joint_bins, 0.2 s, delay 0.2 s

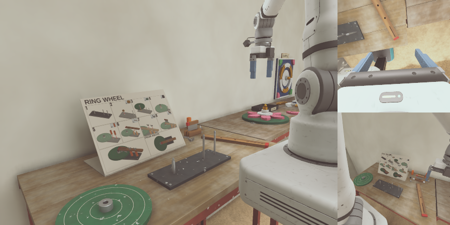R joints 38 9 110 0 61 -38, 407 -271 325, 0 0 -100, 0 -100 0, 110. Torso joints 534. Base. Camera -148 607 370, 81 -55 -20, -57 -82 -3

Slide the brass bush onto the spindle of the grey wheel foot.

129 128 127 128 128 127 255 128 128 128 128
